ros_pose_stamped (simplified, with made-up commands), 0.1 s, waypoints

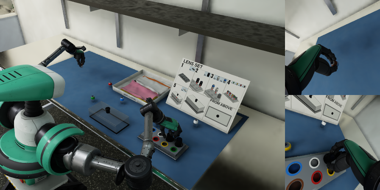R 531 -369 56, 4 -1 -100, 77 -64 4, 35, tips 15 22 124, 23 72 125, 6 72 125, -10 40 65, -22 40 58. L 655 513 119, 4 3 -100, -88 -47 -5, 17, tips 15 -30 124, 23 -60 125, 6 -62 126, -10 -43 56, -22 -42 51. Base. Camera -241 -873 906, 62 55 -55, 66 -75 0
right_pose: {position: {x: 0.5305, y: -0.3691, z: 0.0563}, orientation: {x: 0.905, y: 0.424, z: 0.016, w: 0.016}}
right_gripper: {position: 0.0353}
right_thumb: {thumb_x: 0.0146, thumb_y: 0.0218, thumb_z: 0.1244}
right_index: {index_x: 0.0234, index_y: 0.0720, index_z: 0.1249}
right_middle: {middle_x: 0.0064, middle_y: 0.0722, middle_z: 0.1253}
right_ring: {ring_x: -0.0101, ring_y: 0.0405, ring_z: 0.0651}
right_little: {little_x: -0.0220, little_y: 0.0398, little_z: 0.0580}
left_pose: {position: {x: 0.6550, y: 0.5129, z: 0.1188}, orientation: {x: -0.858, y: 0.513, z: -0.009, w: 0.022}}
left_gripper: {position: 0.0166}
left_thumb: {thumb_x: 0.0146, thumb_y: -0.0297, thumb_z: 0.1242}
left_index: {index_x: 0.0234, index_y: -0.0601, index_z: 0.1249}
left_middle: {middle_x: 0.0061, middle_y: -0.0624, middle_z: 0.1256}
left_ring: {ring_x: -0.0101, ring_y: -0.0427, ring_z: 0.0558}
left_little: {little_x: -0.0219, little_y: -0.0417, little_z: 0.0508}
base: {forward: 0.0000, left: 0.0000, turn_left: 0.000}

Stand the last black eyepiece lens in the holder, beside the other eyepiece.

right_pose: {position: {x: 0.5305, y: -0.3691, z: 0.0663}, orientation: {x: 0.905, y: 0.424, z: 0.016, w: 0.016}}
right_gripper: {position: 0.0352}
right_thumb: {thumb_x: 0.0147, thumb_y: 0.0216, thumb_z: 0.1244}
right_index: {index_x: 0.0243, index_y: 0.0720, index_z: 0.1249}
right_middle: {middle_x: 0.0064, middle_y: 0.0722, middle_z: 0.1252}
right_ring: {ring_x: -0.0102, ring_y: 0.0406, ring_z: 0.0659}
right_little: {little_x: -0.0214, little_y: 0.0388, little_z: 0.0597}
left_pose: {position: {x: 0.6554, y: 0.5128, z: 0.1186}, orientation: {x: -0.858, y: 0.513, z: -0.009, w: 0.017}}
left_gripper: {position: 0.0026}
left_thumb: {thumb_x: 0.0154, thumb_y: -0.0406, thumb_z: 0.1213}
left_index: {index_x: 0.0225, index_y: -0.0536, index_z: 0.1233}
left_middle: {middle_x: 0.0060, middle_y: -0.0578, middle_z: 0.1229}
left_ring: {ring_x: -0.0105, ring_y: -0.0424, ring_z: 0.0563}
left_little: {little_x: -0.0213, little_y: -0.0409, little_z: 0.0514}
base: {forward: -0.0009, left: -0.0003, turn_left: 0.000}
